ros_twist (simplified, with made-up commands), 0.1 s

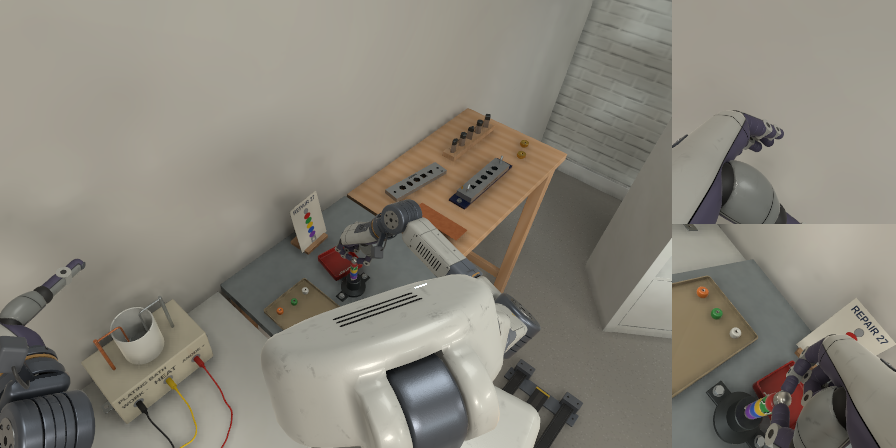R 410 -560 111, -1 -1 -100, 99 13 -1, 3, tips 18 33 106, 18 59 108, 6 44 63, -10 41 57, -22 42 51. L 555 24 621, 51 -86 -3, -85 -50 -16, 96, tips 15 12 123, 21 -106 124, 4 -106 125, -13 -107 122, -28 -104 102. Base. Camera 22 145 1098, 37 -58 -73, -85 -53 0

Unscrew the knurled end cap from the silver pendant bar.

right_twist: {linear: {x: -0.002, y: 0.006, z: 0.000}, angular: {x: -0.01, y: -0.04, z: 1.81}}
right_gripper: {position: 0.000}
right_thumb: {thumb_x: 0.000, thumb_y: 0.000, thumb_z: 0.000}
right_index: {index_x: 0.000, index_y: 0.000, index_z: 0.000}
right_middle: {middle_x: 0.000, middle_y: 0.000, middle_z: 0.000}
right_ring: {ring_x: 0.000, ring_y: 0.000, ring_z: 0.000}
right_little: {little_x: 0.000, little_y: 0.000, little_z: 0.000}
left_twist: {linear: {x: 0.000, y: 0.000, z: 0.000}, angular: {x: 0.00, y: 0.00, z: 0.00}}
left_gripper: {position: 0.096}
left_thumb: {thumb_x: 0.000, thumb_y: 0.000, thumb_z: 0.000}
left_index: {index_x: 0.000, index_y: 0.000, index_z: 0.000}
left_middle: {middle_x: 0.000, middle_y: 0.000, middle_z: 0.000}
left_ring: {ring_x: 0.000, ring_y: 0.000, ring_z: 0.000}
left_little: {little_x: 0.000, little_y: 0.000, little_z: 0.000}
cmd_vel: {linear: {x: 0.000, y: 0.000}, angular: {z: 0.00}}
